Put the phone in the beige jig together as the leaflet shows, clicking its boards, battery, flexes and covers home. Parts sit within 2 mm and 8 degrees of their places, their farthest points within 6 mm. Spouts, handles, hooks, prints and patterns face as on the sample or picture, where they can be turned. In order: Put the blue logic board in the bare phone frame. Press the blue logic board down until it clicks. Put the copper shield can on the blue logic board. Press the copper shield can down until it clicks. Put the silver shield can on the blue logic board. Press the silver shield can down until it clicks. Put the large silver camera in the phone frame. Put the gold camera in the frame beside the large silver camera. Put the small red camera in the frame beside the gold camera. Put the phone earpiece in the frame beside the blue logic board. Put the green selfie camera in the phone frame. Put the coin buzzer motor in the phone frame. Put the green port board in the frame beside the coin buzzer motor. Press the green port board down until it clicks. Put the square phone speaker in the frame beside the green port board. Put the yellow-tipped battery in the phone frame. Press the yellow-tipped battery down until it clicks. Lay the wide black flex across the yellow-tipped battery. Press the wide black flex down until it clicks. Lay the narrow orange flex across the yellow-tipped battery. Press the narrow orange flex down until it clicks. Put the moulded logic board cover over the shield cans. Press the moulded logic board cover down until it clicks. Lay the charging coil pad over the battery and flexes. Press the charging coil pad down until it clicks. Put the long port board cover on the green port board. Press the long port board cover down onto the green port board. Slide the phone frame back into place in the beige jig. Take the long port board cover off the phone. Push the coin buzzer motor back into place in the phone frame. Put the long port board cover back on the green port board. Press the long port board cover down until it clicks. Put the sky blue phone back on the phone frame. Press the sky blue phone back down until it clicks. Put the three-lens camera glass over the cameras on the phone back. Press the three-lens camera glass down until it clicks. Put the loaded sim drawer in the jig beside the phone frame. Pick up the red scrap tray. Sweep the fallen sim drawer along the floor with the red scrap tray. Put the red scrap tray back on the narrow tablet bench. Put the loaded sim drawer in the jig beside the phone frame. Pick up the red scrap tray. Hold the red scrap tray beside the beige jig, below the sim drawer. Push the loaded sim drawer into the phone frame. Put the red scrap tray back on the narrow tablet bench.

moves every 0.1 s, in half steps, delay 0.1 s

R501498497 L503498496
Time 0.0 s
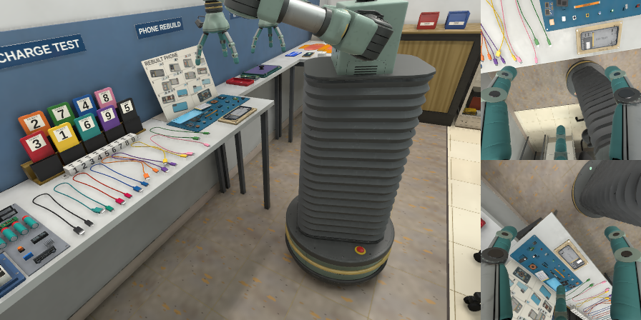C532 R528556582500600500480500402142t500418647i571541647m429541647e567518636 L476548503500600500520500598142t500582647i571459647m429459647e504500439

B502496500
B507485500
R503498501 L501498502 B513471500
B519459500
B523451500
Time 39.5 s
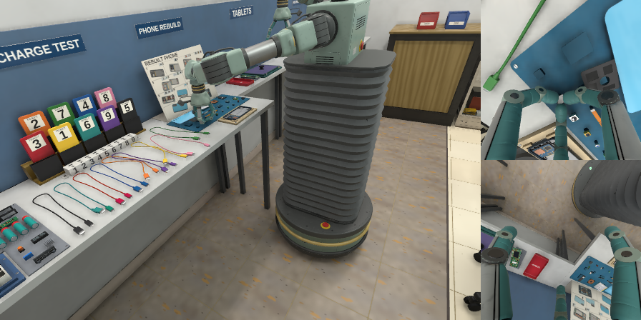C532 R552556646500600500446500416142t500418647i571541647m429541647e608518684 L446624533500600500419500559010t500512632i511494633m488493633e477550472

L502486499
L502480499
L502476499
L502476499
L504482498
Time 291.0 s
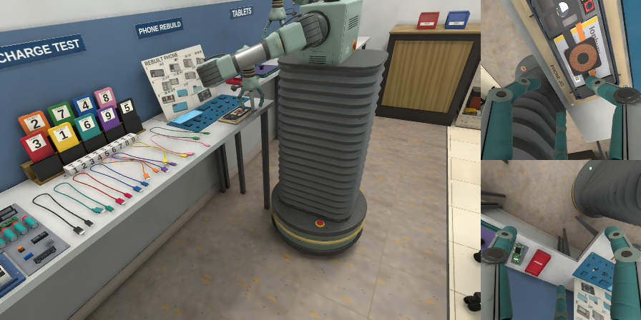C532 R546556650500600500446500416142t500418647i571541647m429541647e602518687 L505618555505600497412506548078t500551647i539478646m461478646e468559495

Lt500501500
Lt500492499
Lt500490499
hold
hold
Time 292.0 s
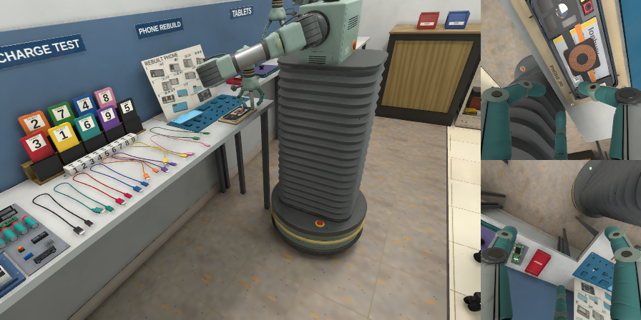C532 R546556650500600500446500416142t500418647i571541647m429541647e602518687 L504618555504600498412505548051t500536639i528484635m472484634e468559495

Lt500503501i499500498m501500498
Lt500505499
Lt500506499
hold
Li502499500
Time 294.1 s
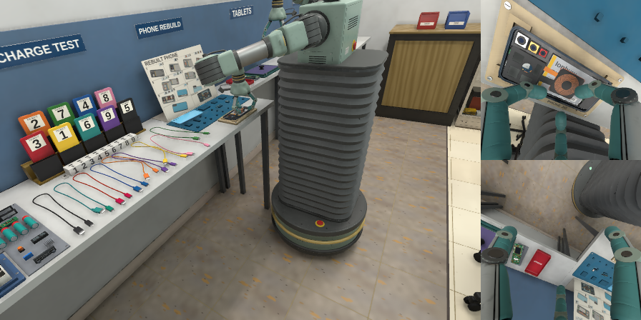C532 R546556650500600500446500416142t500418647i571541647m429541647e602518687 L492620551505600507453496588046t500531633i527484632m473485632e470553480

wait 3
L502498499
hold
hold
L503502501
L503504501
L503506501
L503506501
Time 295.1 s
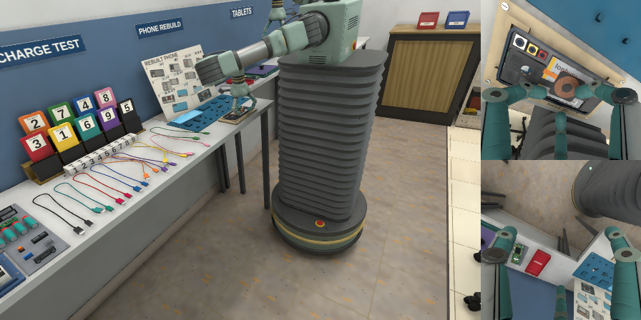C532 R546556650500600500446500416142t500418647i571541647m429541647e602518687 L492622551504600507453496588046t500531633i527484632m473485632e470553480

hold
L504500503
L505500504
L506500506i500500501
L506500506
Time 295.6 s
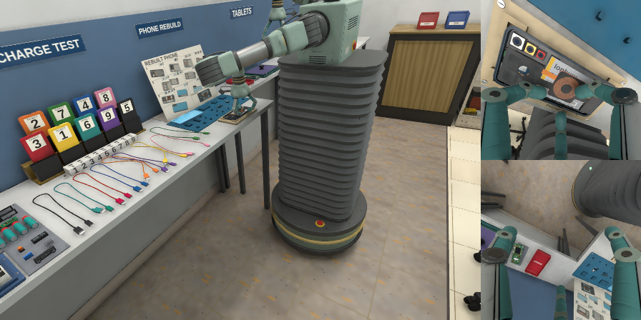C532 R546556650500600500446500416142t500418647i571541647m429541647e602518687 L492622552504600507453496588047t500531633i527484632m473485632e470554481

L506500506
L506500506i499501501
L506500506
Li499501501
Li498501501
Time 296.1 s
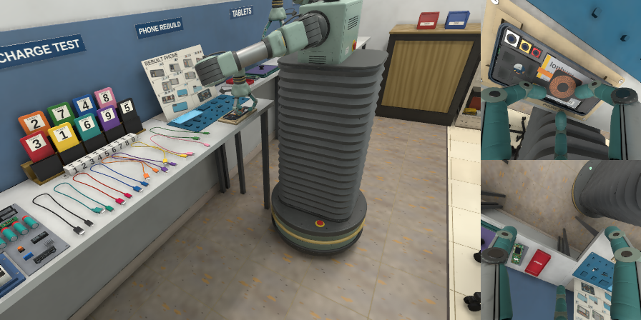C532 R546556650500600500446500416142t500418647i571541647m429541647e602518687 L493622553504600507453496588047t500531633i528484632m473485632e470554483

L504500503502502499500i498502501
hold
Li497502501
Li497502501
Li497503501
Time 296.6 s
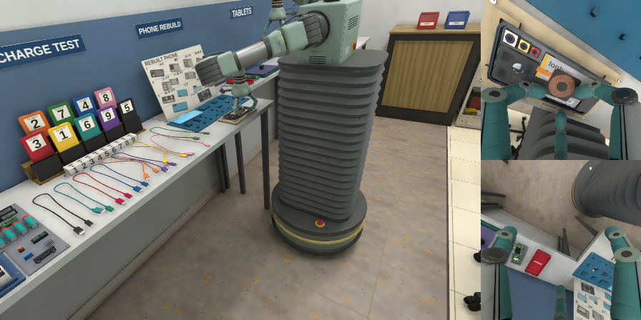C532 R546556650500600500446500416142t500418647i571541647m429541647e602518687 L493622553504600507454496589047t500531633i528483633m473485632e470554483

hold
Li497503501
L503502501i496503501
hold
hold
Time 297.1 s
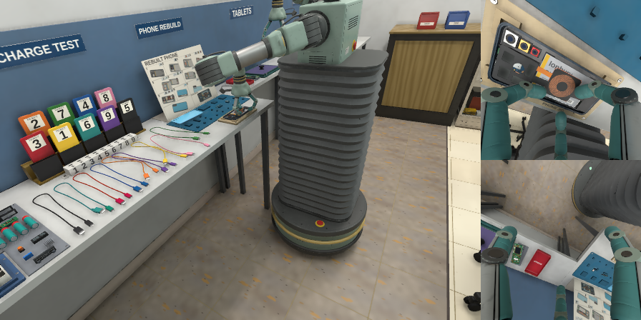C532 R546556650500600500446500416142t500418647i571541647m429541647e602518687 L493622553504600507454496588047t500531633i528484633m473485632e470554483

hold
L504502503504500498500i497503500
L504502503505500497500
L504500503507500496500
L503500501507502496500
L503500501507502496500
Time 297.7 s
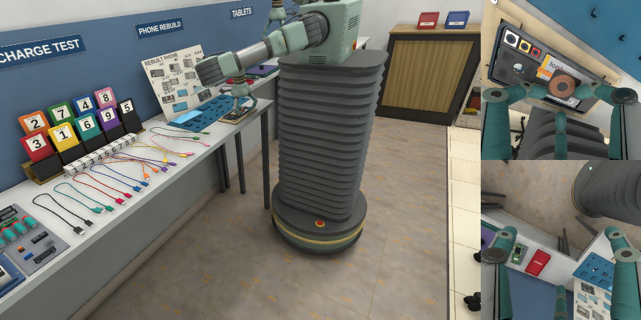C532 R546556650500600500446500416142t500418647i571541647m429541647e602518687 L493622553505599509453495588047t500531633i527484633m473485632e470554481

L504500503507500496500
L504500503505500497500i497504499
hold
hold
hold
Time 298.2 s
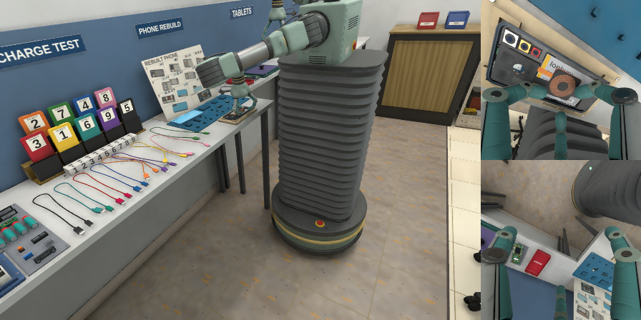C532 R546556650500600500446500416142t500418647i571541647m429541647e602518687 L493622553507599512453493588046t500531633i527484633m473485632e471555479

L504500503504500498500
L504500503505500497500
L504500503507502496500
L504500503507502496500i496503500
L504500503507502496500
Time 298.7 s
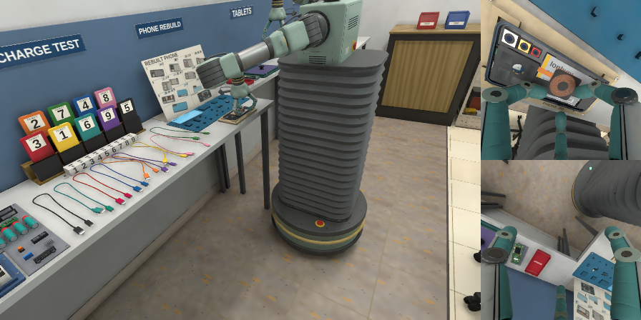C532 R546556650500600500446500416142t500418647i571541647m429541647e602518687 L493622553509599514453491588046t500531633i527485632m473485632e472555477

L502500504507500496500
hold
hold
hold
L504502503504502498500
L504500503507502496500
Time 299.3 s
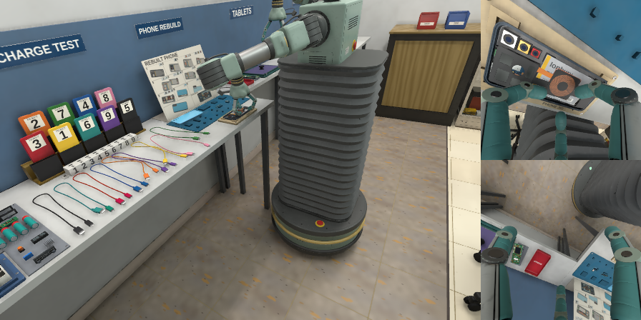C532 R546556650500600500446500416142t500418647i571541647m429541647e602518687 L493621553510598517453490588046t500531633i527484633m473485632e473555475

L504500503509500495500
L504500503509500495500
hold
Li497504500
hold
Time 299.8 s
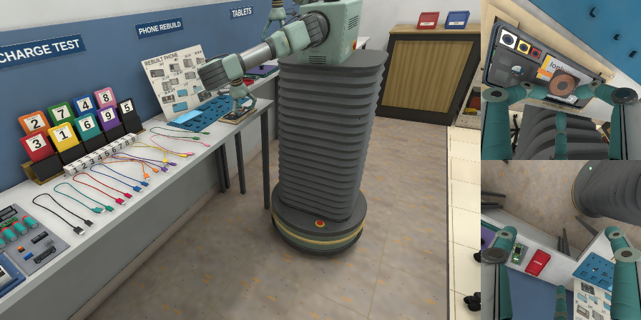C532 R546556650500600500446500416142t500418647i571541647m429541647e602518687 L493621553513597521453487587046t500531633i527484633m473485632e474555472

hold
L504502503505502497500
L504502503507502496500
L504502503508500493500
L505504504506500494500
L505504504505500497500
hold
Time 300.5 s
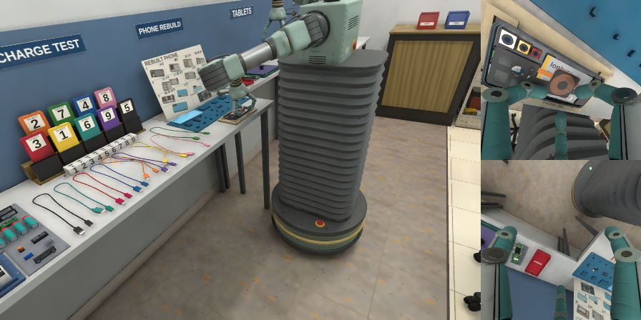C532 R546556650500600500446500416142t500418647i571541647m429541647e602518687 L493621553515596524452486587046t500531633i527485633m473485632e475555470

hold
L505504504505502497500
L505504504509502495500
L505504504511500494500
L505506504509500495500
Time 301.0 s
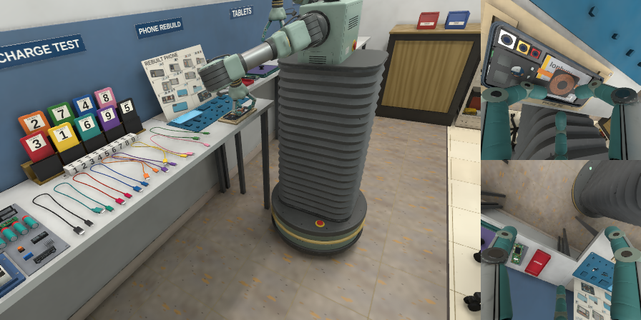C532 R546556650500600500446500416142t500418647i571541647m429541647e602518687 L493620553516595526452485587046t500531633i527484633m473485632e475555469

hold
hold
hold
L505508504506500494500
L506508503508502493500
L506508503510502492500
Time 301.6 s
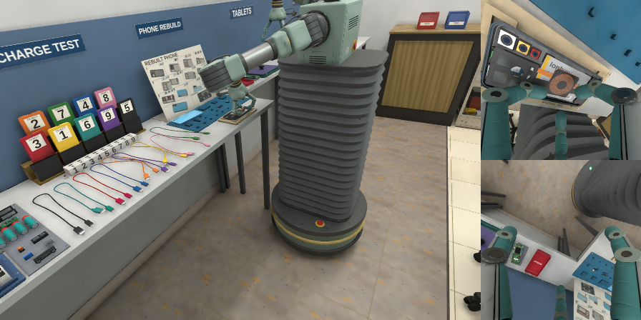C532 R546556650500600500446500416142t500418647i571541647m429541647e602518687 L493620553517595527452484586046t500531633i527484633m473485632e476555468

L506508503511500494500
Li497505499
hold
hold
L507510505508502493500
